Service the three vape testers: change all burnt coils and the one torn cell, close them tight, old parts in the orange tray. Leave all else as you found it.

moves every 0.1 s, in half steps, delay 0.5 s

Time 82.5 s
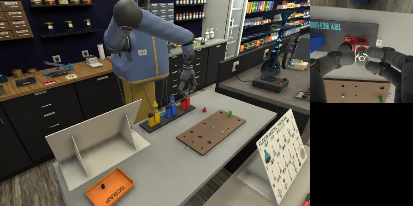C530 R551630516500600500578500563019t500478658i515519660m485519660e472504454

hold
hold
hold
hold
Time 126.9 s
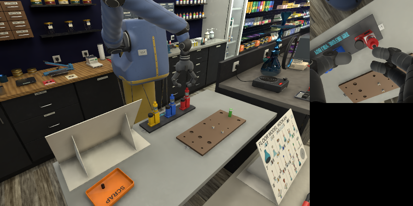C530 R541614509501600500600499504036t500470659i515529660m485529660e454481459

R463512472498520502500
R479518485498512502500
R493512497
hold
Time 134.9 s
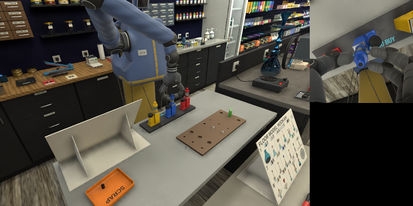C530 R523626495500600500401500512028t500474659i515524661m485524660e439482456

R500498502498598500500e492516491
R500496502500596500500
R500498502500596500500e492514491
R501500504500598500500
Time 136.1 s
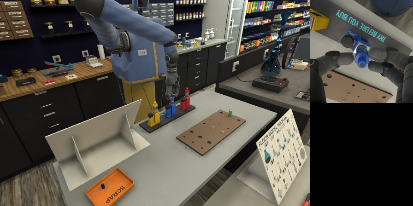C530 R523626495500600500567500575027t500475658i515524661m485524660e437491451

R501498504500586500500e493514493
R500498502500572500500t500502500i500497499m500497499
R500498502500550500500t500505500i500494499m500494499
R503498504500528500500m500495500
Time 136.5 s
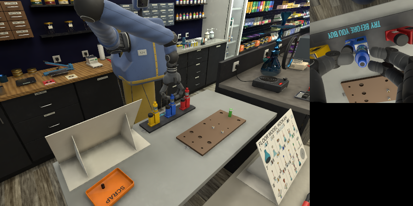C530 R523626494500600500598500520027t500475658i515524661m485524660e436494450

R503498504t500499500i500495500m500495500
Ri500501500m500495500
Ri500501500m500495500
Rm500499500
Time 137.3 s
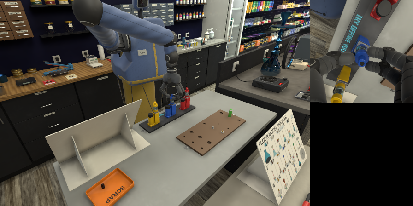C530 R523626494500600500589500455021t500475659i515520660m485517660e435496448

R500498502500414500500t500504499i500496499m500496499e499492504
R500496502500404500500t500505499
R501496504498402500500t500505498i500495498m500495498e501488506
R501498504500404500500t500506497i500494497m500494497
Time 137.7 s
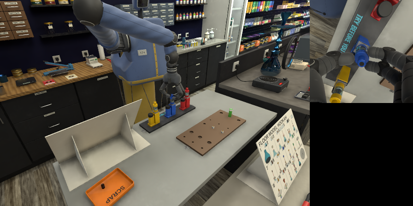C530 R523626495500600500595500468018t500477658i515519660m485517660e436495449

R501498504500402500500e499490504
R501498504500402500500t500506497
R501496504500402500500e501486506
R499496504500404500500i500495498
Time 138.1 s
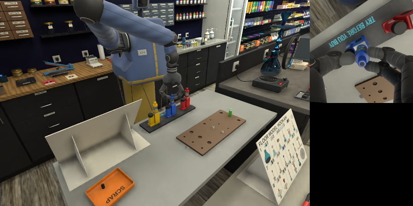C530 R523626494500600500594500535017t500478658i515519660m485517660e436493450

R499496504500404498500e497488507
R499496504500404498500
R499496504500402500500e499490504
R499496504500402500500
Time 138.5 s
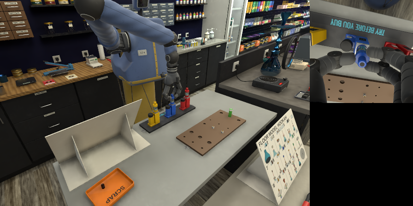C530 R523626494500600500547500588017t500478658i515518660m485516660e437490452

R499496504500402500500e501488506
R498496502500402498500
R498496502500404498500e497488507
R498496502500404500500
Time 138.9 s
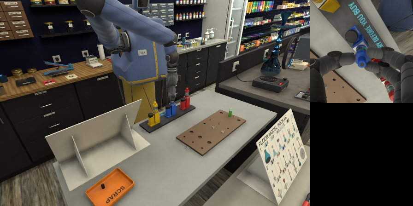C530 R524626495500600500476500597017t500478658i515517660m485516660e438487453

R498498502500402500500e501488506
R498496502500404498500
R498496502500404498500e497488507
R498498502500404500500
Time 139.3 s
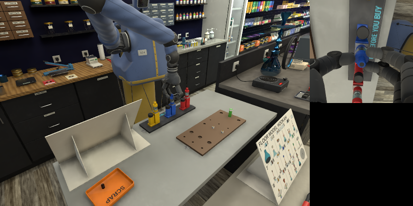C530 R524626495500600500418500557017t500477658i515517660m485516660e439484455

R498496502500402500500
R498496500500402500500e497488507
R498496500500404500500
R500496502500404500500e501488508
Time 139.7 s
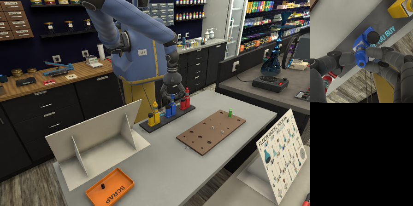C530 R524626495500600500400500497017t500477658i515517660m485516660e440481456

R500496502500404500500
R500496502500402498500e499486508
R500496502500408500500
R500496502500418500500
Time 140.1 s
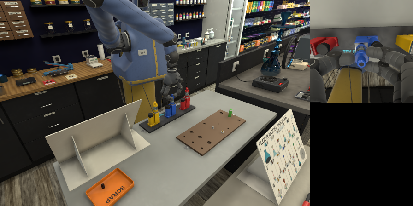C530 R523626495500600500435500424017t500477658i515517660m485515660e441478458

R500496502500438500500t500505498i500497498m500497498e497494505
R500498502500460500500t500501500i500499500m500499500
R500498502500486500500t500499500i500501500m500501500
R500496502500520500500t500497500i500502500m500502500
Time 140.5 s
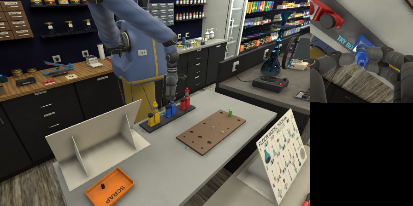C530 R523626495500600500500500400017t500477658i515517660m485516660e443475460

R500498502500552500500t500496500i500504500m500504500
R500498502500576500500t500496500i500504500m500504500e494512491
R501498504500590500500t500498500i500504500m500504500
R503498504500596500500t500501500m500504500
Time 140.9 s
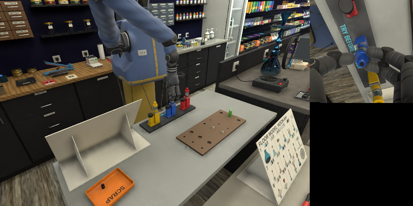C530 R523626495500600500532500405018t500477658i515518660m485516660e443474461

R501498504500598500500e492520489
R500498502498596500500i500501500m500502500
R500498502498596500500t500501500e494514491
R500498502500598502500m500501500
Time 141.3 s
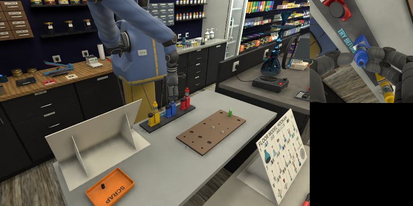C530 R523626494500600500490500401026t500473658i515522660m485520660e442476460

R502498502500598502500e492516489
R503498504500596500500
R501498504498596500500t500501500e492516489
R498498502498596500500
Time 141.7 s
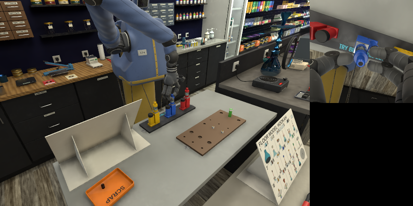C530 R523626495500600500420500440027t500474658i515524660m485523660e440479458

R501498504500596500500e494514491
R503498504500596500500
R502498502500596500500
R500498502500596500500e492518491
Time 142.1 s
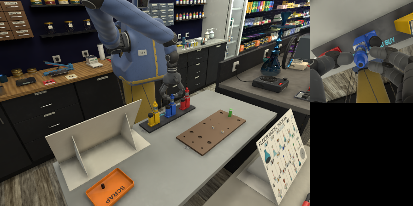C530 R523626495500600500400500509027t500474659i515524660m485524660e439482456

R500498502500598500500
R501498504500598502500e495514493
R501498504500596502500
R502498502498598500500e495514493
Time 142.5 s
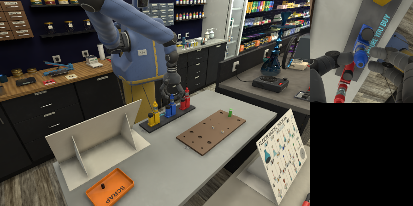C530 R523626495500600500424500565027t500474659i515524660m485524660e438485454

R500498502498596500500
R501498504500596500500e492516491
R501498504500596500500
R500498502500596500500e493516493
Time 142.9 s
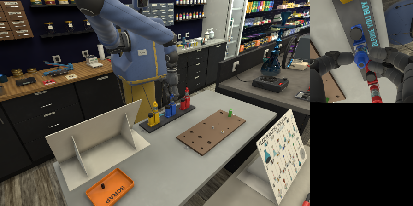C530 R523626495500600501488499599027t500474659i515524660m485524660e437488452

R500498502500598502500
R501496504500596502500
R501498504500596500500e493516493
R500500502500596500500
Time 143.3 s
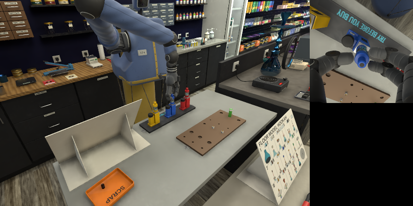C530 R523626495501600500557500582027t500474659i515524660m485524660e437491451

R500498502500590500500
R503498504498576500500t500501500i500499500m500499500e497510494
R503498504498554500500t500505500i500495500m500495500
R501498504500530500500
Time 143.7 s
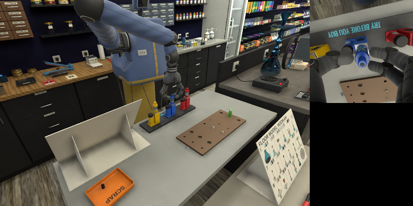C530 R523626495500600500597500524027t500474659i515524660m485524660e436494450

R500498502500514500500t500504500i500495500m500495500
Rt500498500i500495500m500495500
R503498504i500500499m500495500
Ri500501500m500495500
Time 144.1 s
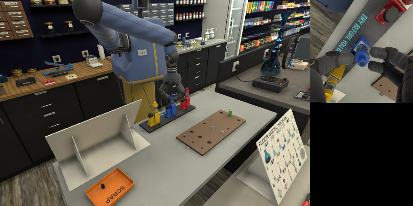C530 R523626494500600500593500463026t500475659i515524660m485524660e436496449

Rt500503499i500498499m500499499
R499498504500484500500t500506498i500496499m500499499
R499498504500462500500t500508497i500494498m500497498e496496501
R501498504500438500500t500505497i500495498
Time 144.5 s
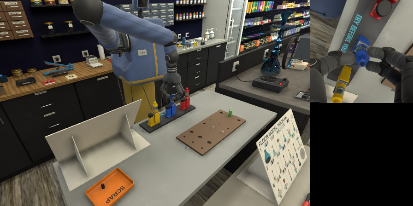C530 R523626494500600500589500454019t500476659i515519661m485518660e436496449

R503496504500418500500t500505498m500496498e499492504
R501496504500406500500t500506497i500494497m500495497
R501496504500402500500e499488504
R501498504500404500500
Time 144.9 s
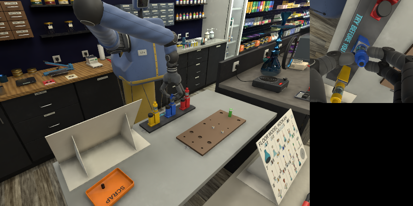C530 R523626495500600500592500462018t500477659i515519660m485517660e436495449

R501496504500404500500e501488506
R501496504500402500500
R499496504500402500500e499488506
R499496504500402498500
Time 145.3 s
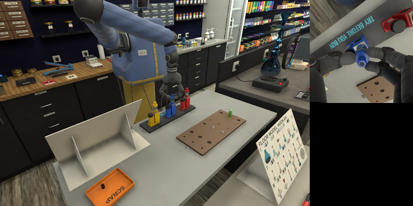C530 R523626494500600500597500523017t500478659i515518660m485517660e436493450

R499496504500402498500e499490506
R499496504500404500500
R499496504498404500500e503488506
R499496504500404498500
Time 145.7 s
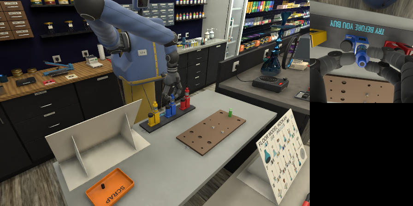C530 R523626494500600501558500582017t500478658i515518660m485517660e437490451

R499496504500402498500e497488507
R496496503500402500500
R498496502500404500500e499488506
R498496502500404500500
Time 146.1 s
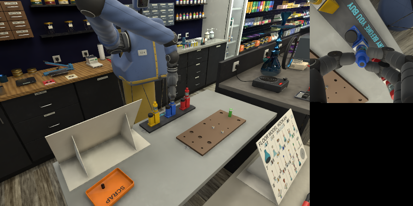C530 R524626495500600500480500598017t500478659i515518660m485517660e438487453

R496496503500402498500e497488507
R498496500500404498500
R498496500500404500500e499488506
R498496500500404500500
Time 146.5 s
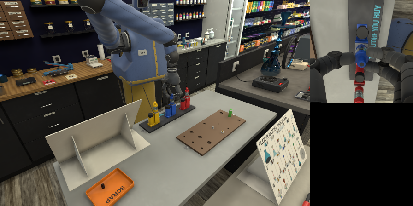C530 R524626495500600500425500567017t500478659i515517659m485516660e439484455

R498496500500402500500e499488506
R498496500500402500500
R500496500500402500500e499488506
R500496500500404498500
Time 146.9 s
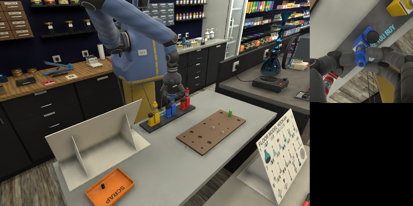C530 R524626495500600500400500500017t500477659i515517659m485516660e440481456

R500496500500404498500e499488508
R500496500500404500500
R500496502500406500500e501488508
R500496502500416500500
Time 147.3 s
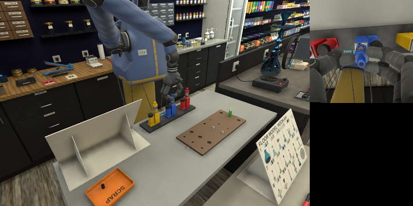C530 R523626495500600500425500433017t500477659i515517659m485516660e441478458

R500496502500432500500t500505498i500496499m500497499
R500496502500454500500t500502499i500499499m500499499
R500496502500480500500t500499500i500501500m500501500
R500496502500514500500t500498500i500502500m500502500e498500500
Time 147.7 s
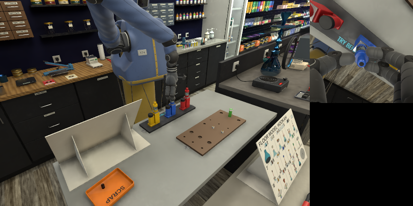C530 R523626495500600500488500401017t500478659i515517659m485516659e442475460

R502498502500546500500t500497500i500503500m500503500
R503498504500572500500t500496500i500504500m500504500
R500498502500588500500e492516489
R500498502500596500500i500503500m500504500
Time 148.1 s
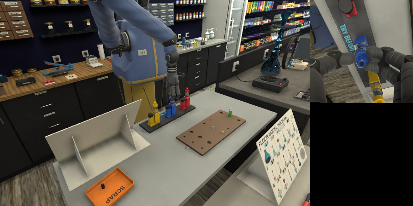C530 R523626495500600500532500405018t500477659i515518660m485517660e442474461

R501498504500596500500t500501500m500503500
R501498504498598500500m500503500e494518489
R500498502498598502500t500502500
R503498504500596502500e494514491
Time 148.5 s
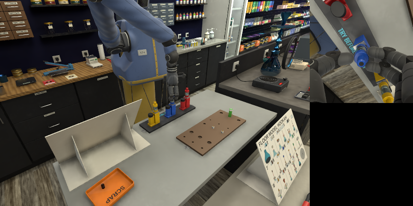C530 R523626495500600500484500401026t500473659i515522660m485520660e442476460

R502498502500598500500
R500496502500596500500e488516490
R501498504500596500500
R501498504498598500500e494516491
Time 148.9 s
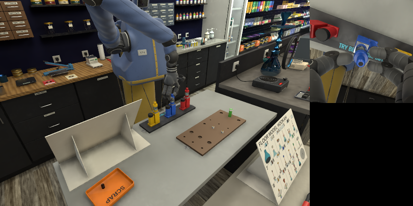C530 R523626495500600500429500430028t500473659i515523660m485523660e441479458

R500498502498596500500
R500498502500596500500e495516493
R500498502500596500500
R500498502500596500500e492516491
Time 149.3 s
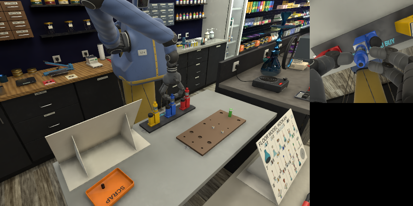C530 R523626494500600500400500495027t500474659i515524660m485524660e439482456

R501498504500598502500
R503498504500596502500e496516490
R503498504500598500500
R500498502498598500500e492516491
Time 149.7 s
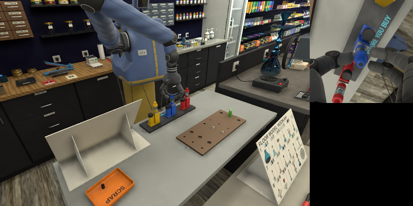C530 R523626494501600500428500570027t500474659i515524660m485524660e438485454

R500498502498596500500
R501498504500596500500e493514493
R501498504500596500500
R501498504500598502500e497516492
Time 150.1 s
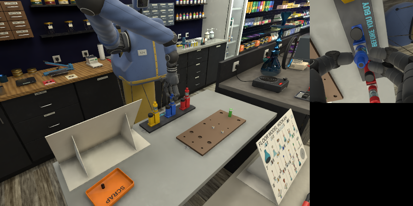C530 R523626495500600500494500600027t500474659i515524660m485524660e437488452

R500498502500598502500
R502498502500596500500e490516492
R500498502500596500500
R501498504500596500500e493514493
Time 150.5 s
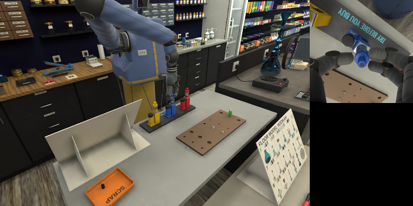C530 R523626495501600500561500579027t500474659i515524660m485524660e437491451

R501498504498590500500
R501498504498578500500
R501498504500560500500t500505500i500495500m500495500
R500498502500536500500e493506497
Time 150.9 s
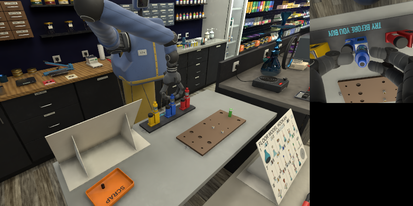C530 R523626494500600500598500518027t500474659i515524660m485524660e436494450

R500498502500518500500t500505500i500495500m500495500
Rt500499500i500501500m500495500
R503498504i500501500m500495500
Rt500498499m500495500
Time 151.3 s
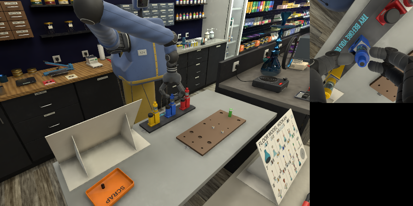C530 R523626495500600500594500465027t500474659i515524660m485524660e435496449

Rt500502498i500498499m500500499
Rt500505498i500496499m500499499
hold
Rm500498499
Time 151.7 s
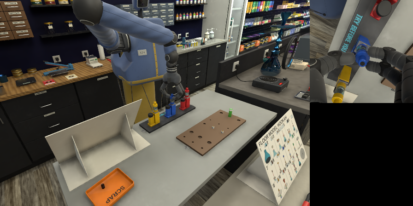C530 R523626495500600500589500454020t500477659i515521660m485518660e435496449

Rt500504499i500497499m500497499
Rt500505498i500496498
Rm500496498
Rt500506498i500495498
